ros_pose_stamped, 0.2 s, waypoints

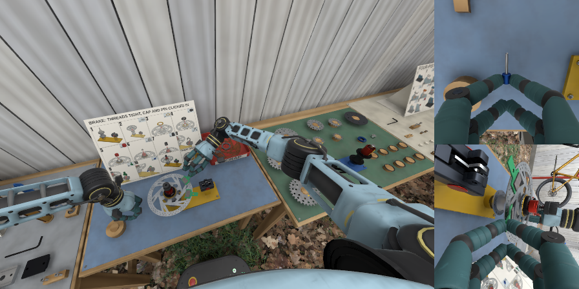R 464 26 880, -47 75 -46, -25 39 89, 0, tips 19 -5 129, 19 6 130, -19 5 131, -19 -5 131. L 372 251 814, 0 0 -100, 11 -99 0, 5, tips 19 10 132, 19 -11 131, -19 -5 130, -19 5 130. Base. Camera 130 -15 1403, 64 -14 -76, -21 -98 0
right_pose: {position: {x: 0.4638, y: 0.0258, z: 0.8799}, orientation: {x: 0.237, y: -0.822, z: -0.497, w: 0.142}}
right_gripper: {position: 0.0000}
right_thumb: {thumb_x: 0.0187, thumb_y: -0.0055, thumb_z: 0.1294}
right_index: {index_x: 0.0186, index_y: 0.0057, index_z: 0.1296}
right_middle: {middle_x: -0.0186, middle_y: 0.0047, middle_z: 0.1306}
right_ring: {ring_x: -0.0186, ring_y: -0.0045, ring_z: 0.1307}
left_pose: {position: {x: 0.3725, y: 0.2505, z: 0.8135}, orientation: {x: -0.998, y: -0.057, z: -0.001, w: 0.000}}
left_gripper: {position: 0.0047}
left_thumb: {thumb_x: 0.0185, thumb_y: 0.0101, thumb_z: 0.1317}
left_index: {index_x: 0.0186, index_y: -0.0108, index_z: 0.1314}
left_middle: {middle_x: -0.0186, middle_y: -0.0051, middle_z: 0.1302}
left_ring: {ring_x: -0.0186, ring_y: 0.0053, ring_z: 0.1299}
base: {forward: 0.0000, left: 0.0000, turn_left: 0.000}

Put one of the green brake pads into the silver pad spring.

right_pose: {position: {x: 0.4639, y: 0.0258, z: 0.9012}, orientation: {x: 0.238, y: -0.822, z: -0.497, w: 0.142}}
right_thumb: {thumb_x: 0.0186, thumb_y: 0.0172, thumb_z: 0.1144}
right_index: {index_x: 0.0186, index_y: -0.0294, index_z: 0.1020}
right_middle: {middle_x: -0.0186, middle_y: -0.0308, middle_z: 0.1008}
right_ring: {ring_x: -0.0186, ring_y: 0.0333, ring_z: 0.0998}
left_pose: {position: {x: 0.3725, y: 0.2505, z: 0.8137}, orientation: {x: -0.998, y: -0.057, z: -0.001, w: 0.001}}
left_gripper: {position: 0.0000}
left_thumb: {thumb_x: 0.0185, thumb_y: -0.0057, thumb_z: 0.1247}
left_index: {index_x: 0.0176, index_y: 0.0144, index_z: 0.1182}
left_middle: {middle_x: -0.0186, middle_y: 0.0140, middle_z: 0.1191}
left_ring: {ring_x: -0.0186, ring_y: -0.0131, ring_z: 0.1190}
base: {forward: 0.0000, left: 0.0001, turn_left: 0.000}
